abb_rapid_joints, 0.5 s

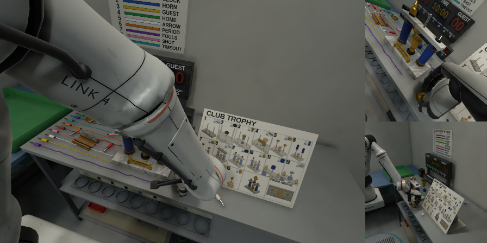R joints 44 16 135 63 40 -138, 444 -188 44, -1 0 -100, 94 34 0, 38, tips 21 37 176, 33 96 178, 9 96 177, -14 57 94, -30 55 85. Torso joints 574. Base. Camera 92 -240 634, 77 16 -62, 26 -96 8
MoveAbsJ [43.6,15.6,135.0,62.9,39.7,-138.2], vmax, fine, tool0;
g_MoveTo 38.2;
Set_thumb [21.3,36.7,176.5];
Set_index [33.3,96.0,177.8];
Set_middle [8.7,96.4,177.4];
Set_ring [-13.9,56.7,93.6];
Set_little [-30.0,55.3,84.8];
Set_torso [573.6];
Set_base [0.0,0.0,0.0];

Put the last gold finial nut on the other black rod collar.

MoveAbsJ [43.7,19.3,135.0,69.1,38.6,-145.0], vmax, fine, tool0;
g_MoveTo 38.6;
Set_thumb [21.2,36.8,176.5];
Set_middle [8.7,96.8,177.5];
Set_ring [-14.0,56.6,93.7];
Set_little [-29.5,55.3,84.8];
Set_base [0.1,0.0,0.0];
